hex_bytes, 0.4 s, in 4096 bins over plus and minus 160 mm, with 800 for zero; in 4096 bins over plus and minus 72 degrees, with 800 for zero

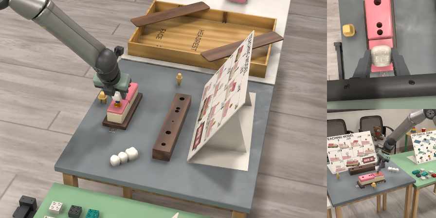R -123 1086 1456, 13 88 45, 96 -1 -26, 34. Base. Camera 1979, 2 62 79, 100 -3 0

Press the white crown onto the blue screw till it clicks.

7D37F2866802807800FFF800800800
